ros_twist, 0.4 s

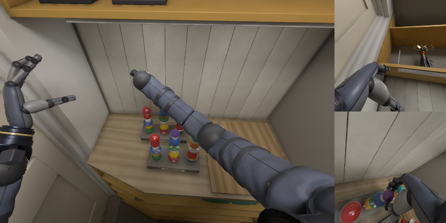R 644 -135 266, 0 0 -100, 43 -90 0, 29, tips 13 25 124, 24 69 125, 6 69 125, -10 43 56, -22 42 51. L 516 182 554, 72 -69 -3, -41 -39 -82, 96, tips 15 12 123, 21 -106 124, 4 -106 125, -13 -107 122, -28 -104 102. Camera 125 -20 787, 66 -17 -73, -25 -97 0

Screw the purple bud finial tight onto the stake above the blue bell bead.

right_twist: {linear: {x: 0.004, y: -0.002, z: 0.004}, angular: {x: 0.01, y: -0.01, z: 0.71}}
right_gripper: {position: 0.034}
right_thumb: {thumb_x: -0.031, thumb_y: -0.061, thumb_z: 0.015}
right_index: {index_x: 0.005, index_y: 0.034, index_z: 0.006}
right_middle: {middle_x: -0.001, middle_y: 0.030, middle_z: 0.008}
right_ring: {ring_x: 0.000, ring_y: 0.000, ring_z: 0.000}
right_little: {little_x: 0.000, little_y: 0.000, little_z: 0.000}
left_twist: {linear: {x: 0.000, y: 0.000, z: 0.000}, angular: {x: 0.00, y: 0.00, z: 0.00}}
left_gripper: {position: 0.096}
left_thumb: {thumb_x: 0.000, thumb_y: 0.000, thumb_z: 0.000}
left_index: {index_x: 0.000, index_y: 0.000, index_z: 0.000}
left_middle: {middle_x: 0.000, middle_y: 0.000, middle_z: 0.000}
left_ring: {ring_x: 0.000, ring_y: 0.000, ring_z: 0.000}
left_little: {little_x: 0.000, little_y: 0.000, little_z: 0.000}
